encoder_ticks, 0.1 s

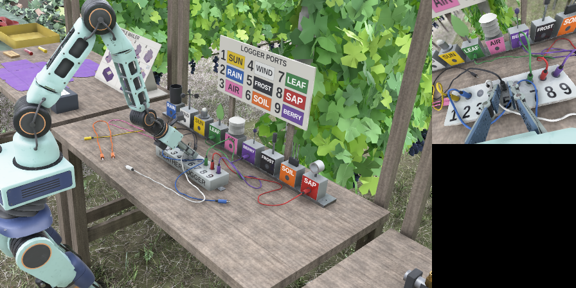R joints 22 30 1 135 -30 -33 10, 543 -120 72, 72 1 -69, 1 -100 -1, 22. Torso joints 367. Base. Camera -453 -1362 922, 60 66 -45, 76 -65 5
2300,2393,2056,3581,1706,1678,2165,22,367,0,0,2048

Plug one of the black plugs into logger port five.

2309,2372,2056,3603,1696,1675,2168,22,367,0,0,2048
